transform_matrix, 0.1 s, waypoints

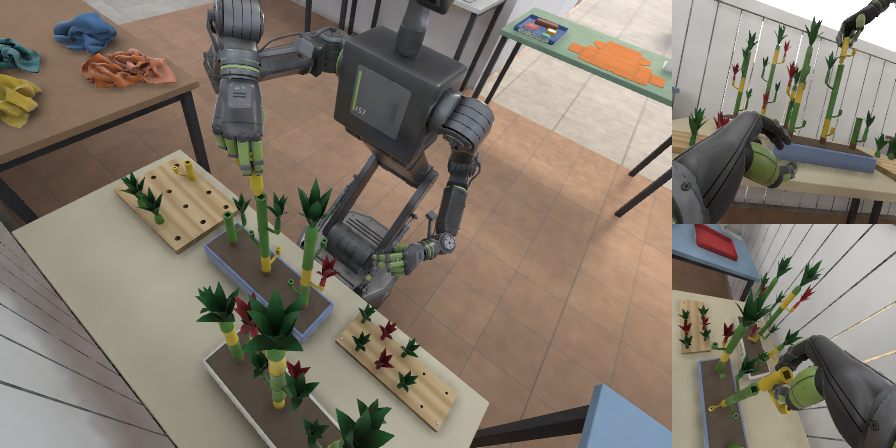R 522 7 455, 4 4 -100, 70 71 6, 17, tips 15 30 124, 24 63 126, 6 61 125, -10 43 56, -22 42 51. L 269 213 74, 57 -74 -35, -76 -32 -56, 28, tips 14 -25 125, 24 -68 125, 6 -69 125, -10 -41 66, -21 -40 59. Base. Camera 801 367 872, -53 -31 -79, -64 76 13
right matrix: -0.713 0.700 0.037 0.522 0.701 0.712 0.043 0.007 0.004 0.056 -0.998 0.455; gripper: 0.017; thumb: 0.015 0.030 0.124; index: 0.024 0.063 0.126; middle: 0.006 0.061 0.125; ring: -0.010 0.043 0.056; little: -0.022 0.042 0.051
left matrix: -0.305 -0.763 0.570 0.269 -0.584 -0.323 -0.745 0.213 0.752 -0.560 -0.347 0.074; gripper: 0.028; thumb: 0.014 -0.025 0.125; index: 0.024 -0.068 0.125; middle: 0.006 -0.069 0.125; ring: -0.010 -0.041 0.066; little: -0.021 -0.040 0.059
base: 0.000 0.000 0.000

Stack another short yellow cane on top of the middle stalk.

right matrix: -0.713 0.700 0.037 0.513 0.701 0.711 0.049 0.008 0.008 0.061 -0.998 0.445; gripper: 0.003; thumb: 0.017 0.040 0.121; index: 0.022 0.055 0.123; middle: 0.006 0.058 0.124; little: -0.021 0.040 0.052
left matrix: -0.303 -0.767 0.566 0.269 -0.583 -0.321 -0.746 0.213 0.754 -0.556 -0.350 0.074; thumb: 0.015 -0.024 0.124; ring: -0.010 -0.041 0.065; little: -0.021 -0.039 0.059
base: 0.000 -0.001 -0.001
